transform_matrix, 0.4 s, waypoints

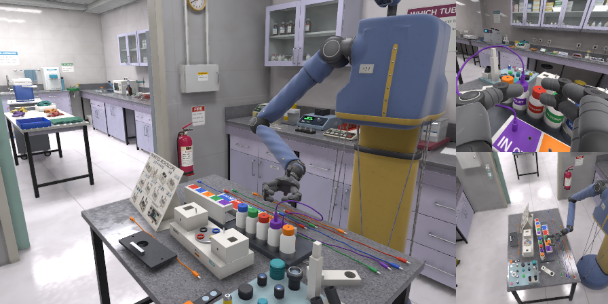R 704 -150 182, 96 28 -9, 28 -96 6, 28, tips 0 -26 159, 15 25 160, -15 24 160. Base. Camera 1671 472 690, -71 -65 -27, -67 74 -1
matrix: 0.070 0.282 0.957 0.704 0.088 -0.957 0.276 -0.150 0.994 0.065 -0.092 0.182; gripper: 0.028; thumb: 0.000 -0.026 0.159; index: 0.015 0.025 0.160; middle: -0.015 0.024 0.160
base: 0.000 0.000 0.000

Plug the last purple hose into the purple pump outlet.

matrix: 0.329 0.383 0.863 0.631 0.188 -0.922 0.338 -0.259 0.926 0.051 -0.375 0.177
